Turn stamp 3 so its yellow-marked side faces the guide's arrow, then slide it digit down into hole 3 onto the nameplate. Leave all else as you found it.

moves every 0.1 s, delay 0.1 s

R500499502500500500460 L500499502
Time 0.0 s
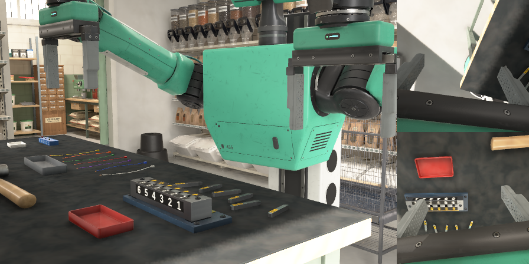C507 R447504428500600499427500569110e427463519 L543518384499600500428499569110e634478401

R505500504501501499460
R513502507502502497460
R525505511504504494460
R537508515505506492460
R544511518506506491500
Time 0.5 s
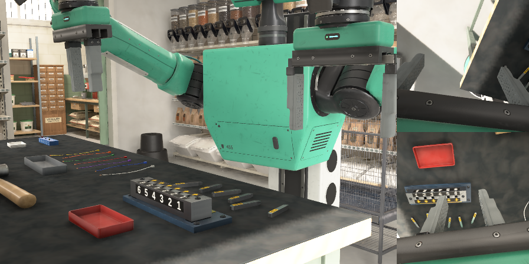C507 R456505432507600504431502572036e426463519 L543518385499600501428499569110e634478401

R546513519507506491500e499507497
R546514519507507491500e500506496
R545515519507507491500e499509495
R544517519506507490500e498513493
R545520519506507490500e497515493 L500499501
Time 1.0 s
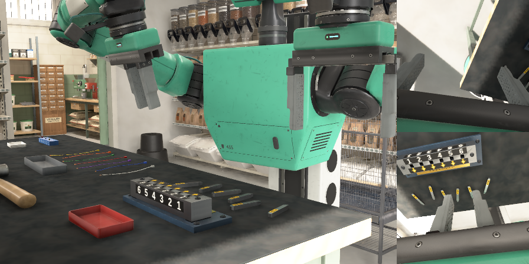C507 R481514442524596515441503580029e426467517 L543518385499600501428499569110e634478401

R543523518507507490500e498517492
R541525516507506490500e498519491
R537527515507506490500
R531527513506507491500
R523523510505506492500
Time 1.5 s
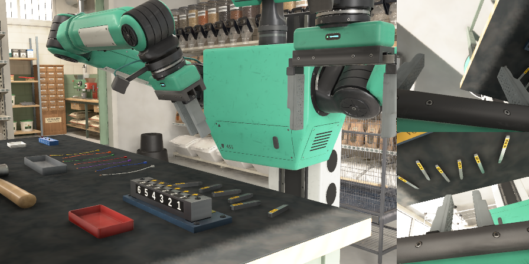C507 R503528450543588523452501588029e424476513 L543518384499600501428499569110e634478401

R515515507504504494500
R507507504502502497500
R503503502
hold
hold
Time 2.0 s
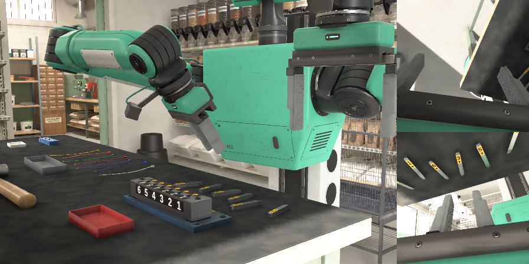C507 R509534452550583525456500590029e423483512 L543518384499600501428499569110e634478401

hold
hold
hold
R499498503
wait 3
R503506502500500498500
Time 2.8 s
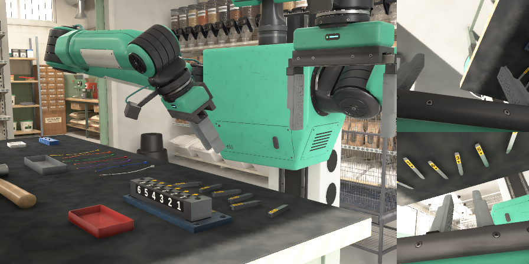C507 R508534453550583524456500590029e423483512 L543518384499600501428499569110e634478401

R505514503501501497500
R505522504502501496500e498517497
R504526503503500495500e498520497
R503527502503500494500
R502527502502501494500
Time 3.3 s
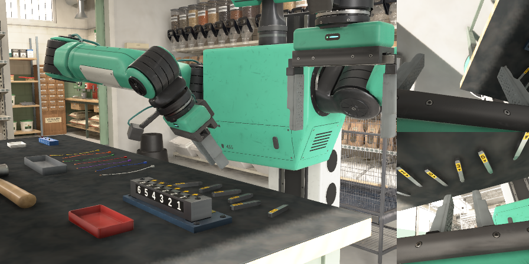C507 R510543453555579527457500590029e422490511 L543518384499600501428499569110e634478401

R501523502501501495500
R500517502501500497500
R500511502
R500507501
hold
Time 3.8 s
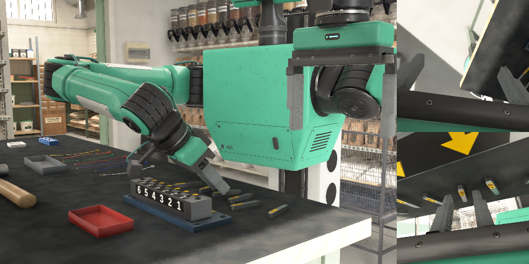C507 R511554454561574529457500590029e421500511 L543518384499600501428499569110e634478401

hold
hold
R500499502500500500471
hold
hold
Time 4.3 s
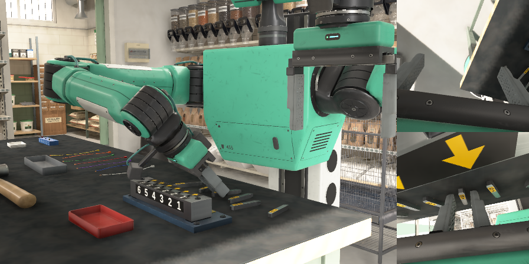C507 R511555454561574529457500590012e421501511 L543518384499600501428499569110e634478401

hold
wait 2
R500494500498500503500
R499487499495499508500
R497480496493498512500
R494476493491498515500e510459497
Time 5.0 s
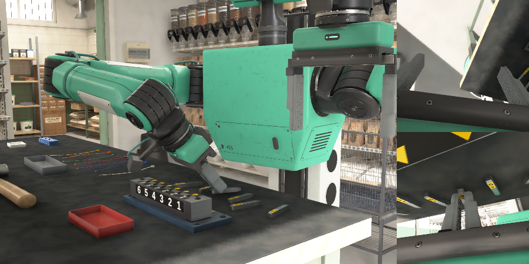C507 R510552453556578526457501590007e421496510 L543518384499600501428499569110e634478401

R490476491490498516500e513455498
R489478490490498516500e514461498
R489481489490498516500
R488482488490498517500
R488483488490498517500
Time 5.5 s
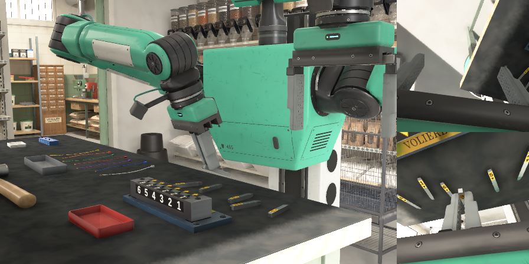C507 R506541447530595512453504588007e428474510 L543518384499600501428499569110e634478401

R489484487490498517500
R489486488490498516500
R489487488490498516500
R489488488490498516500e521474499
R489489488490498517500
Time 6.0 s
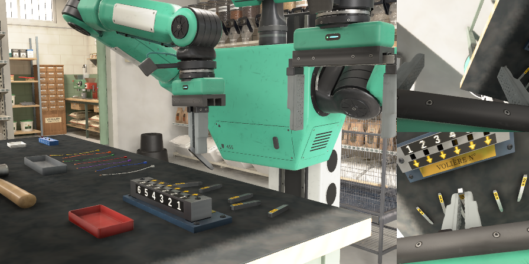C507 R499533440498600494448505585007e438459509 L543518384499600501428499569110e634478401

R489490488490498517500
R490492489491498516500
R489493489490498516500
R490494488490498517500
R490496489490498517500
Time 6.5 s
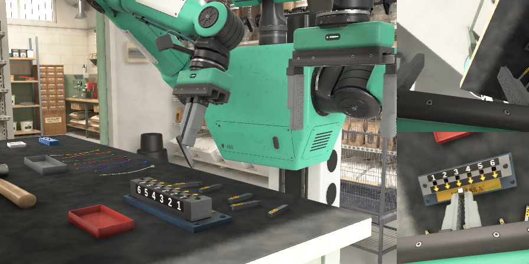C507 R494528432469592475444503583007e449447509 L543518384499600501428499569110e634478401

R491499490490498516500
R493503492490498515500
R496506495491498515500e527494490
R498508498494498511500e523497491
R500507500496499506500
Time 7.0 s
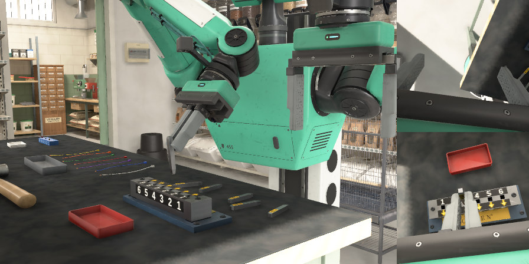C507 R489530427445572458440501580007e463441505 L543518384499600501428499569110e634478401

R500505502
R499504502
hold
hold
R501499502
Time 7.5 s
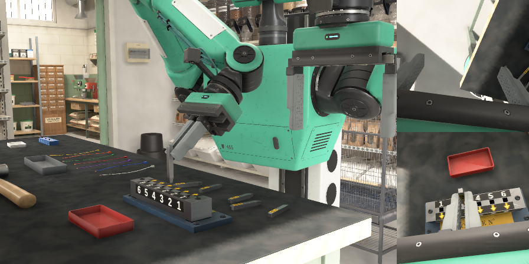C507 R489533426441567455439500579007e466442503 L543518384499600501428499569110e634478401

hold
hold
hold
R500501501
R500503501
R500504502
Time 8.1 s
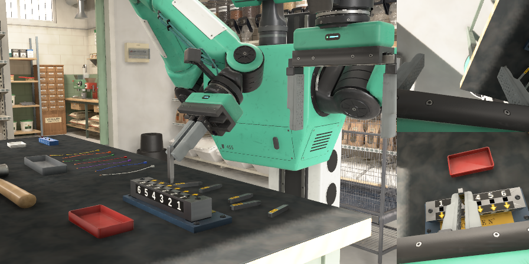C507 R489533426441567455439500579007e467442503 L543518384499600501428499569110e634478401

R500503502
R500503502
R500504501
R500503501
R500502501
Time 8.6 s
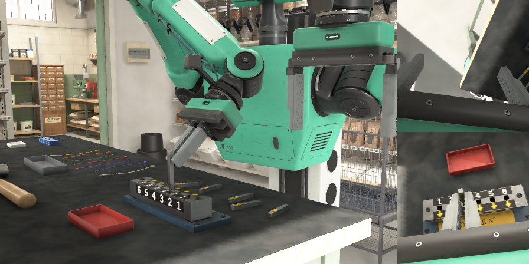C507 R489536426441567455439500579007e467443502 L543518384499600501428499569110e634478401

hold
hold
hold
R500502502
R500506502
R500509501
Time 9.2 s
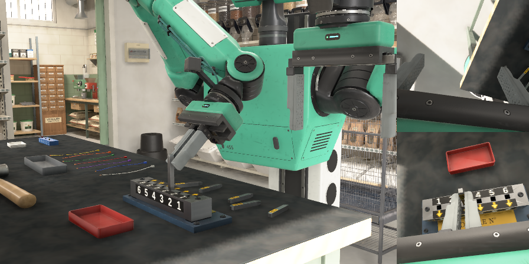C507 R489537426441567455439500580007e467444501 L543518384499600501428499569110e634478401

R500510501
R500510501e499509493
R500509501e494512493
R500506502e491513494
R500503502e492511495
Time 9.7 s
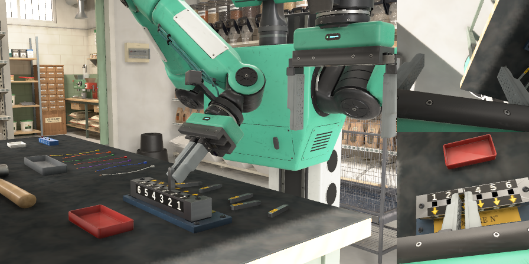C507 R490543426441567455439500580007e466448498 L543518384499600501428499569110e634478401

Re495508496
hold
R500501501
hold
R500501501500500500521
hold
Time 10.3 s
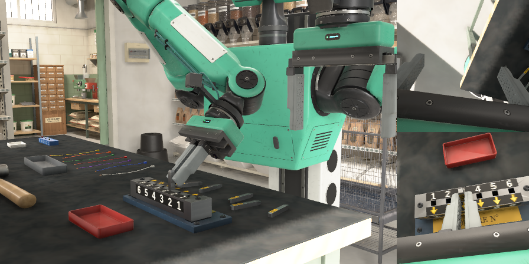C507 R490543427441567455439500580007e464450497 L543518384499600501428499569110e634478401

hold
hold
R500499502
hold
hold
R502494503
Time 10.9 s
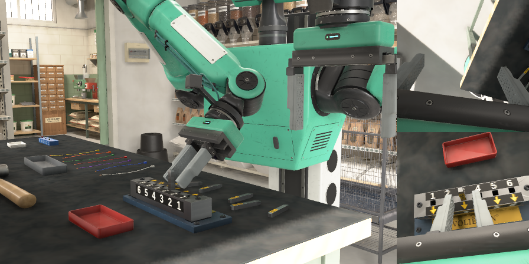C507 R490544426441567455439500580028e464450497 L543518384499600501428499569110e634478401

R504487505
R509477508
R513468510
R514463512
R514463513
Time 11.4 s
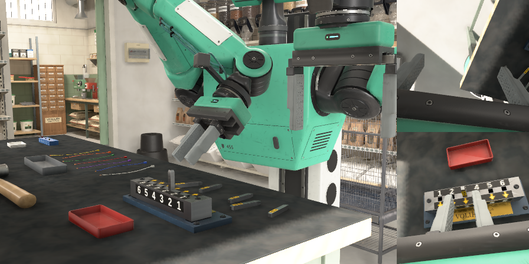C507 R494533430441567455439500579028e464445501 L543518384499600501428499569110e634478401

R511471510
R507482506
R503491503
hold
hold
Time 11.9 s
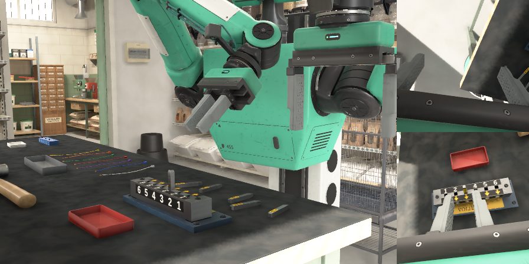C507 R498522433441567455439500579028e466439506 L543518384499600501428499569110e634478401

hold
hold
hold
hold
hold
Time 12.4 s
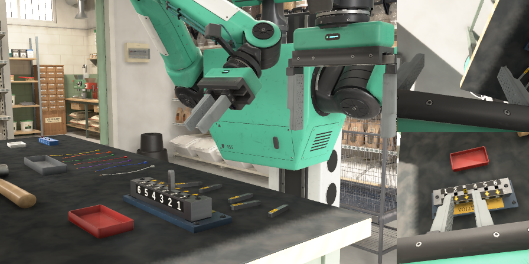C507 R498522433441567455439500579028e466439506 L543518384499600501428499569110e634478401

hold
hold
hold
hold
hold
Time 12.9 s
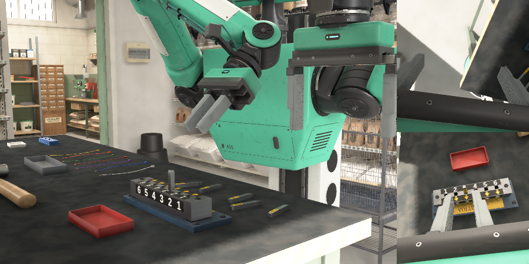C507 R498522433441567455439500579028e466439506 L543518384499600501428499569110e634478401

done
